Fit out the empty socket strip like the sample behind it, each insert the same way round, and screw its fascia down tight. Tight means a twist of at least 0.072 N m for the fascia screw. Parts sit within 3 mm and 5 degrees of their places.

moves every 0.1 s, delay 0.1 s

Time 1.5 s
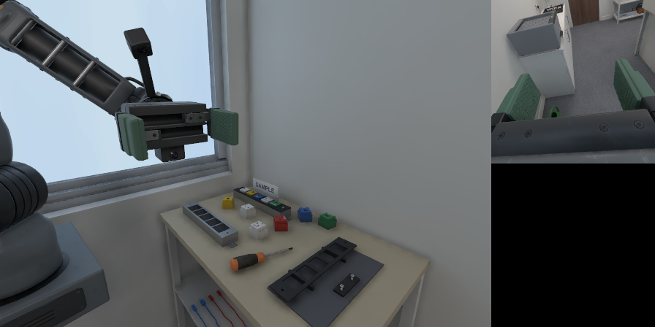C515 R481509313559507420419501441094e379462347

hold
B505500500
B518500500
B534500500
B546500500
B552500501
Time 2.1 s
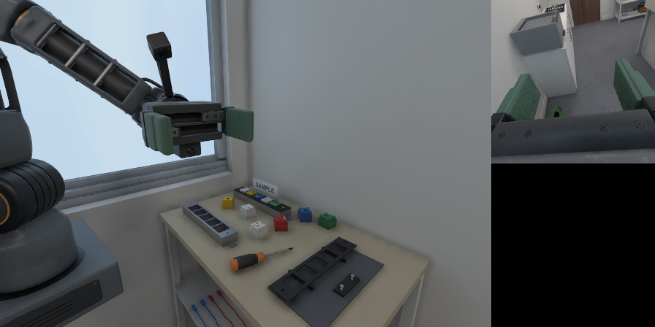C515 R489509322559507420419501441094e388462356

B550500501
B541500501
B526500500
hold
hold
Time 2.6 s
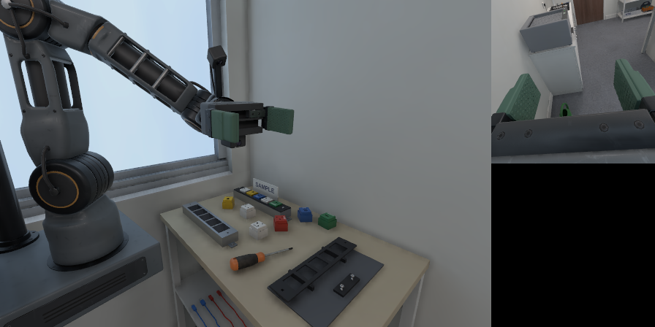C515 R502509335559507420419501441094e400462369

hold
hold
hold
hold
hold
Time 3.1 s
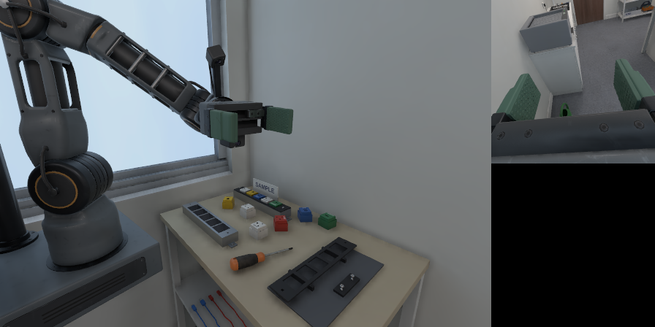C515 R501509335559507420419501441094e400462369

hold
R512498515503495502500
R525496531506491505500
R534499543508487507500
R537504548509486508500
R536507551508485509500
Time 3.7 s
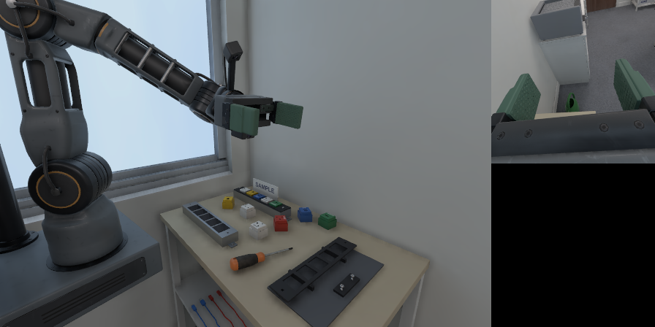C515 R510508346567516428427501432094e402462369

R535509553508485509500
R533512553508485509500
R532514554507485509500
R530517555506486510500
R527519555505486510500
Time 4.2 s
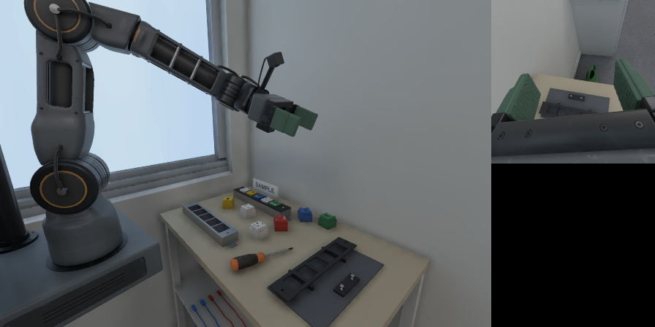C515 R527514374579537451447501415094e414463373

R525521554505486510500
R524523554505487509500
R522526554504487509500
R520529553503487509500
R518531551503488509500
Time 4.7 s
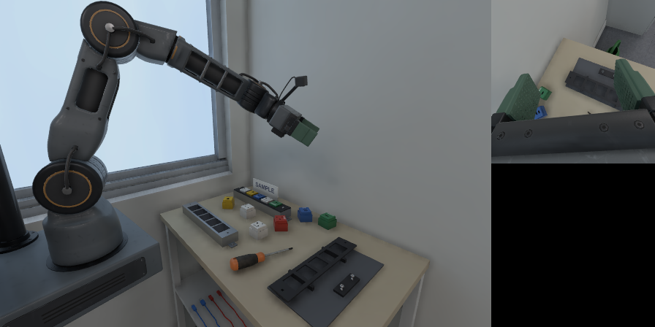C515 R540525404579555474468500405094e429468382

R516534549503489509500
R514539548502489509500
R512542545501489508500
R510546541501490507500
R508549537501492507500
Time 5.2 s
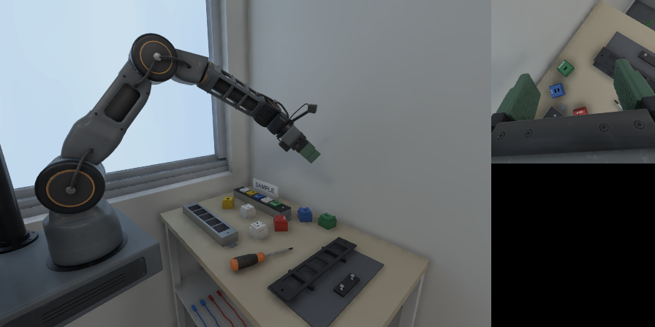C515 R548546432572569493490500400094e446482396

R506553531501493506500
R505556526501494505500
R503558519500496503500
R502557513500497502500
R501549507
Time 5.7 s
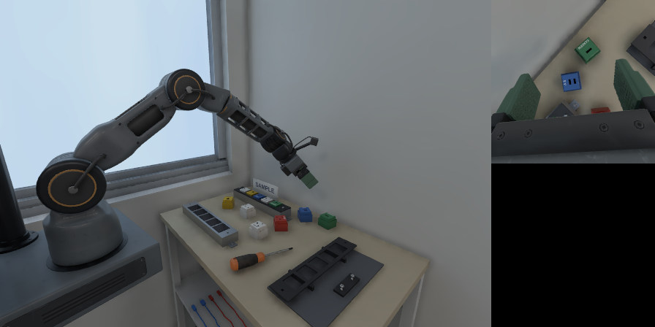C515 R551575447566575500501499400094e457499406

R501537503501499501500
R500520501
R500507500
hold
hold
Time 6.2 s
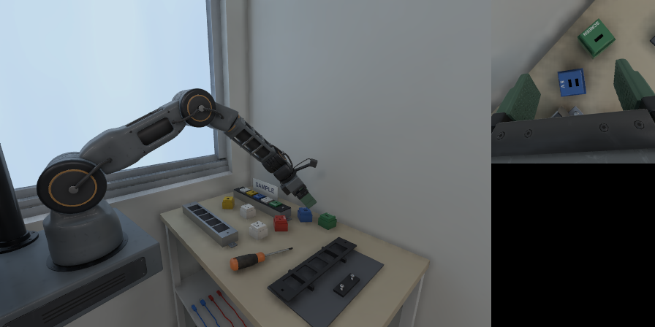C515 R551588448565576502502500400094e460504408

R503505505500500499478
R506511509
R505516508
R503515504500500501500
R501509502
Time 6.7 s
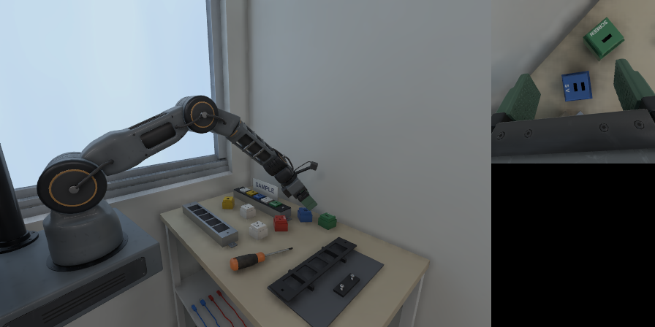C515 R553594451566575501502500400088e462511410

hold
R500500500
hold
hold
hold
R500505500500500500460
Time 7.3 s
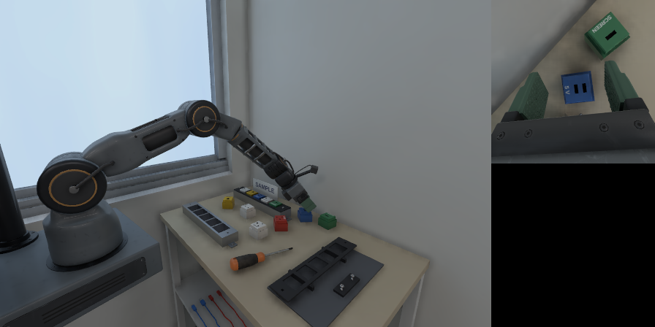C515 R553595451565576502502500400072e462511410

R500510500500500500460
R500512500499500500460
R500509500
R499505500500500500460
R499502500501500500460
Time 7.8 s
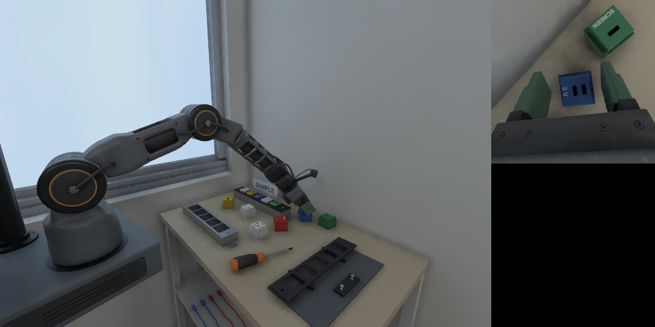C515 R553599452565576501502499400054e463514411

R500500499500500500460
R500500499500500500460
R500500500
R500497500
R500483501500500498500
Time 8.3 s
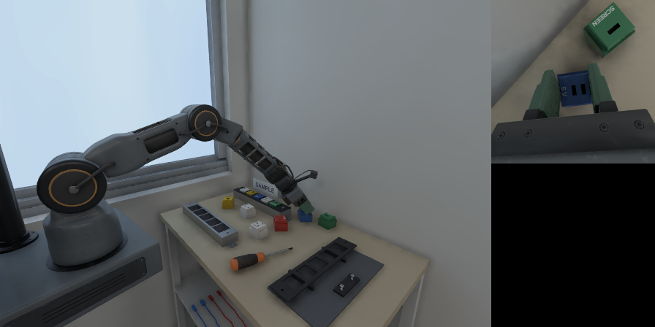C515 R553600451565576501502500400037e463514411

R497467501501498497500
R489453503499491496500
R479449504496484496500
R469456505494478497500
R462468506493474498500
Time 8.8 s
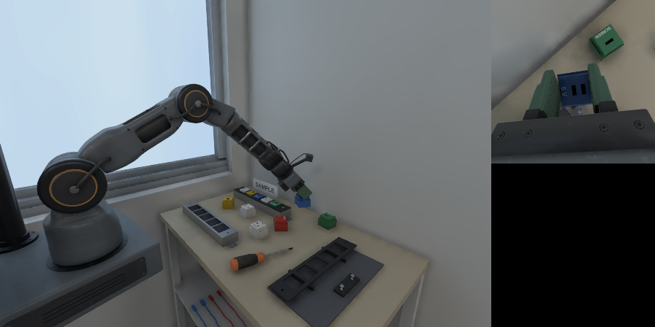C515 R548582452569572508515498401037e456499407

R456479506494472499500
R451486506496471500500
R444493505498470502500
R439499504500470505500
R438504502500471505500
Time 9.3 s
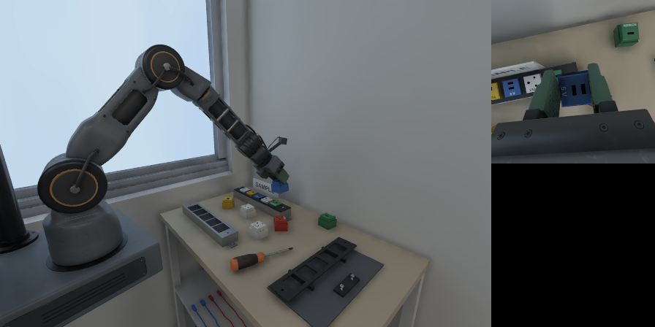C515 R524570455559572535561489421037e442480398

R441508501500471504500
R446510500499470503500
R450511499498470502500
R454511497498470501500
R457512497498470501500
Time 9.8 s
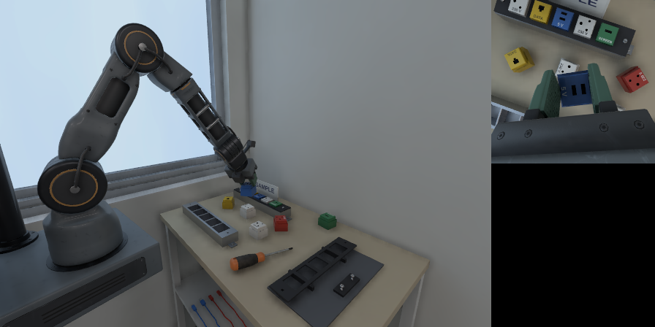C515 R494573455529576558593492464037e434473392

R459513496498470501500
R460513495499470502500
R460514494499470502500
R461514494500470503500
R462515493500471504500
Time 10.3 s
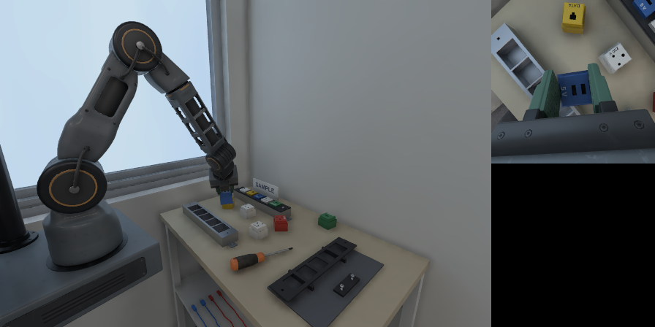C515 R470581451491578562597493523037e435473392

R465515492501473505500
R471514493501477505500
R479512495500482505500
R489508497500490503500
R496504499
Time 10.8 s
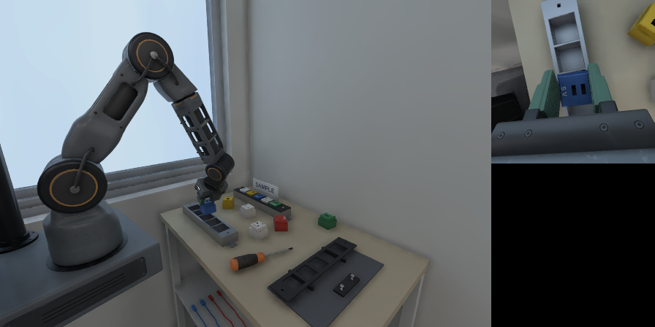C515 R455588448460576552579500561037e440477396

hold
R500501500
hold
hold
R501502500
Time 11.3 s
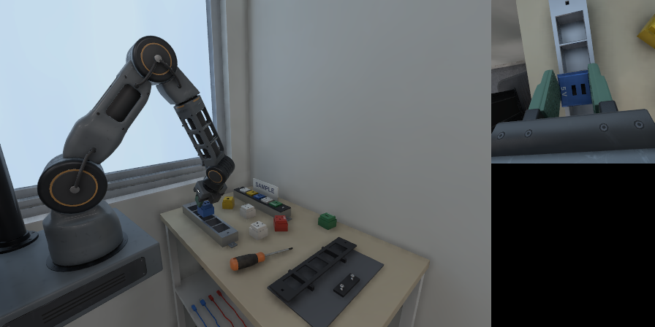C515 R454589448460576552579500561037e440478397

R502504500
R502506500
R501508499
R500510499
R500512500500499500500
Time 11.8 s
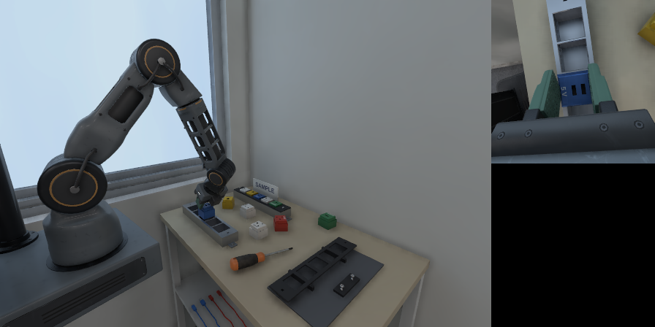C515 R455591447460576552579500561037e442479398

R501514500
R501514500
R500513500
R500510500
hold
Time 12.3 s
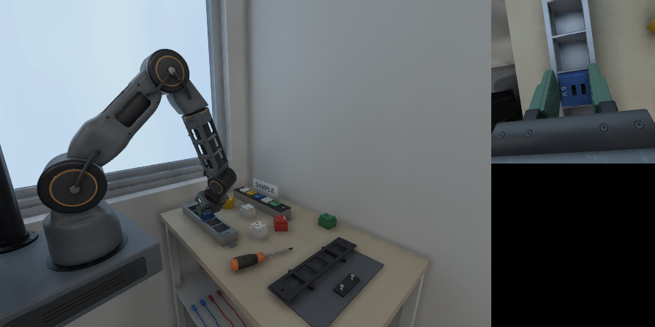C515 R455599448459576551579500562037e447485401

R501499500
hold
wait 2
R500498500500500499535
hold
R501498500500500500500
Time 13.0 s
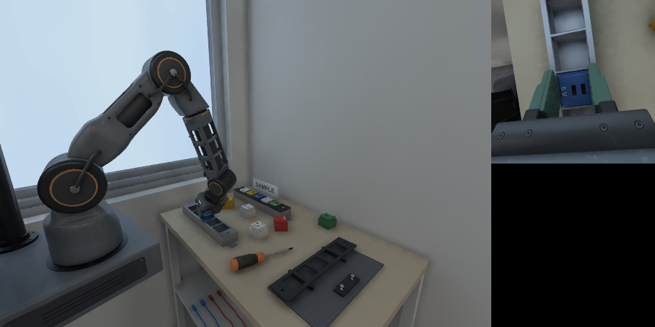C515 R455599448460576551579500562037e446484401

hold
R500498499
R501496500
R511488501499504498500
R525481503497509496500
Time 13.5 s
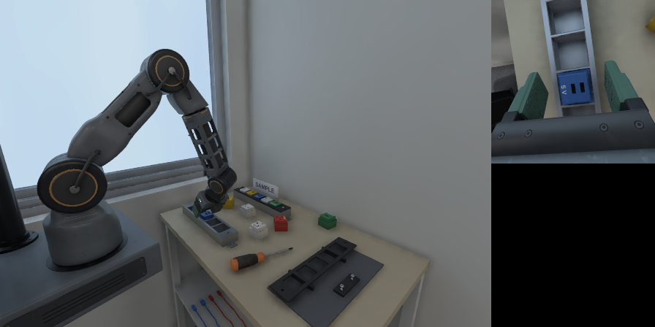C515 R457596448462576552580500560072e445482399

R541483504494515496500
R553490505492520497500
R559495504491523498500
R560497502492525498500
R561499501493526498500
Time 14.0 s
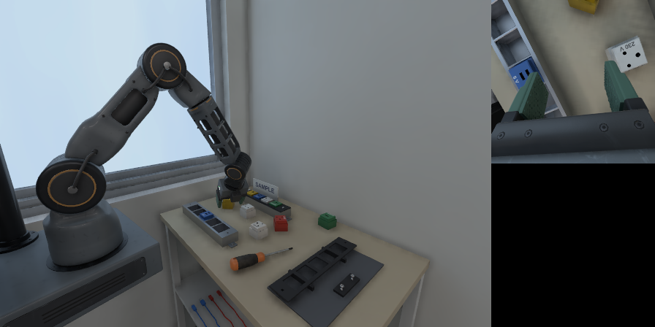C515 R481590450482584551595501532072e445481397

R561501500494526498500
R561501498496526498500
R560501496497526498500
R560502495498526498500
R561503494500527497500
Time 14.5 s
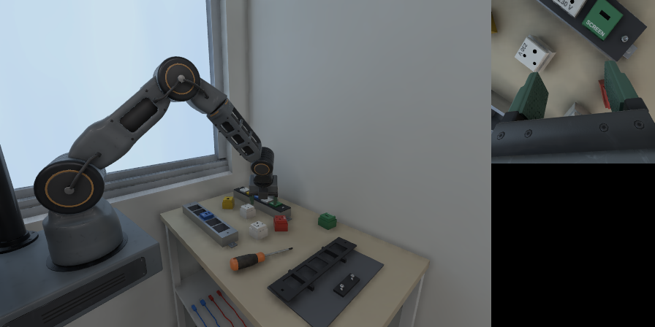C515 R513590450508588546599499485072e453488397

R561503492502527496500
R560503491503526496500
R559504490504526495500
R559505488505526495500
R558505487507525494500
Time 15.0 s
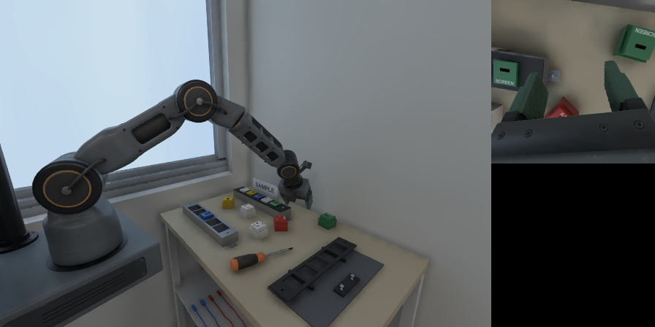C515 R545592446535585540580496440072e463500397

R555506487508523494500
R545507488508519495500
R533508490506514496500
R518506495503508497500
hold
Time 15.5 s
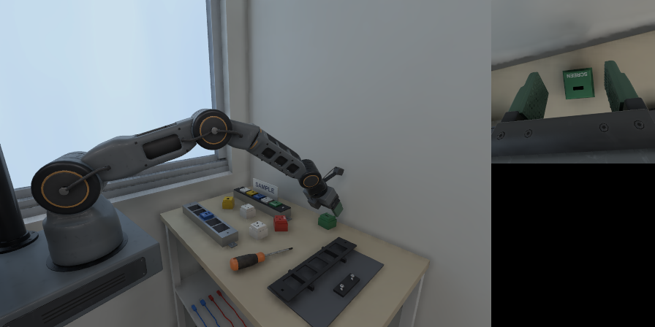C515 R570595440554576535554500416072e472518395

hold
hold
R500506501500500500460
R500511501500501500460
R499512501500501500460
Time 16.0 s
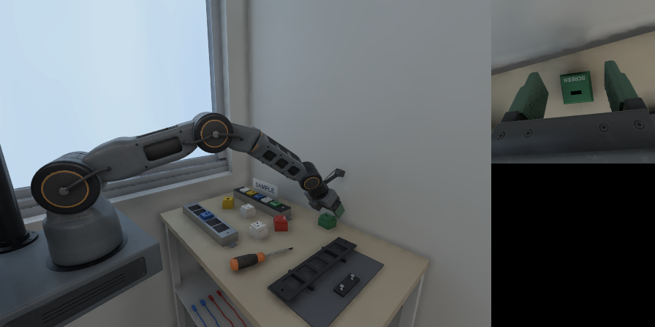C515 R570596441555576535554500416072e472519396

R499509501
R500505500500500500460
R500502500500500500460
R500500500500500500460
R500500500500500500460
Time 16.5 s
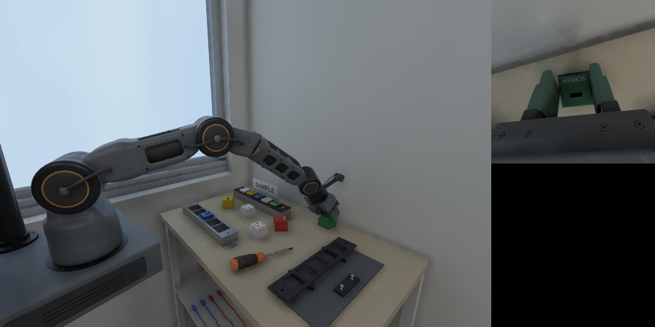C515 R570600441555576535553500415037e473521396

R500500500
R499498500501501500500
R496487500503503500500
R491476500506507501500
R481475500511514502500
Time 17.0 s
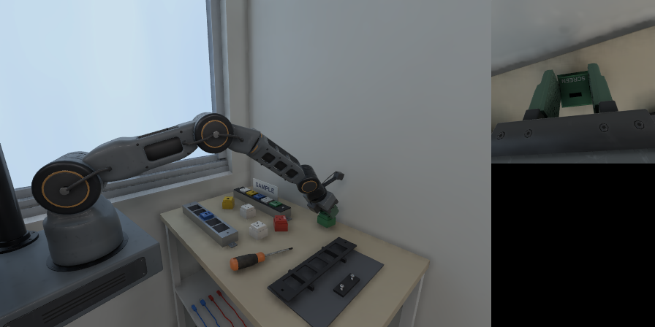C515 R568595441557574535549504413037e471515396

R473482500514520504500
R470487499515523505500
R469490498515525505500
R468492497513526504500
R468493497512526504500
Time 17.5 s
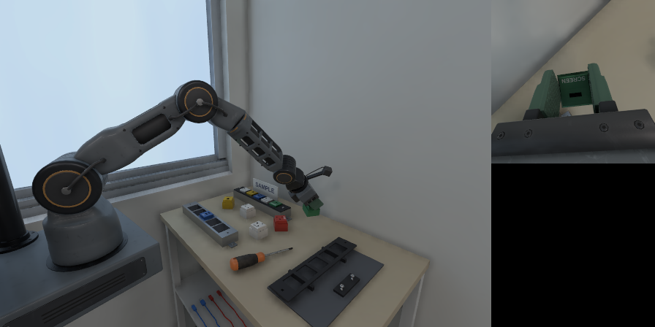C515 R554588440564571530512529405037e464501397

R467495496511526504500
R467496495509527503500
R466496495508528503500
R466496495507528503500
R466497495506528503500
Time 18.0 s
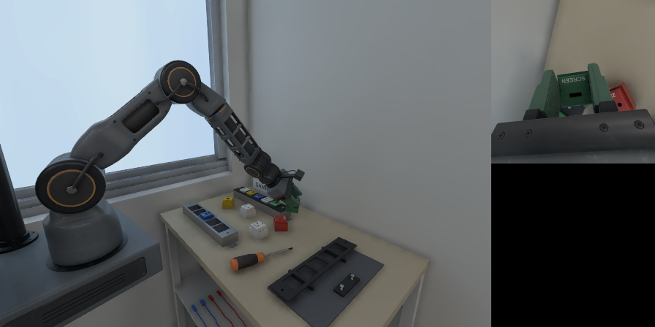C515 R535584437570571507460546421037e451488401

R466497495506529503500
R466498494505529504500
R467498494504528504500
R467499494504528504500
R467499494504529505500
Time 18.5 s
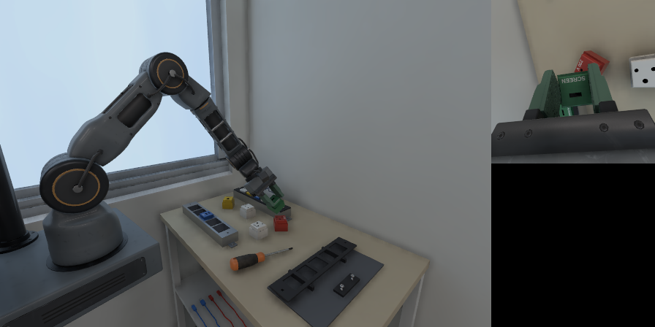C515 R516583433560577478424548457037e443484405

R467499494503529506500
R468500494502528507500
R469500495502528508500
R469500494502528508500
R470501494501528509500
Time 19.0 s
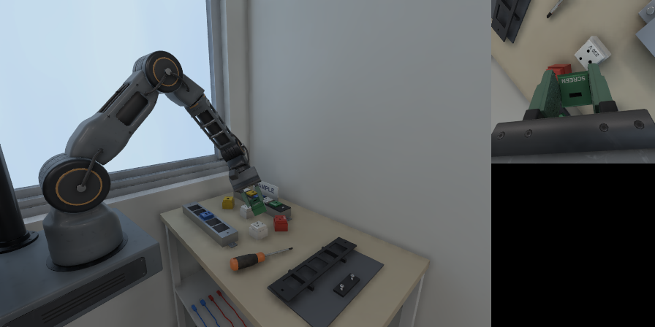C515 R498583429532584457407537504037e440483407

R470501495501528510500
R471502496501527512500
R472502495500527513500
R473503496500526513500
R473503496499525514500
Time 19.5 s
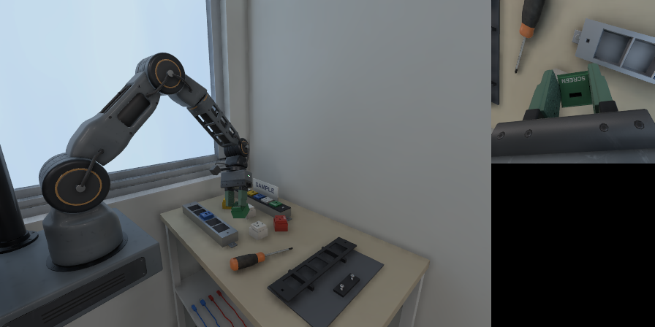C515 R484584426494587451413520546037e441484407

R474504496499524515500
R476505497498523516500
R481506497498519514500
R486506498498514511500
R493505499499507506500
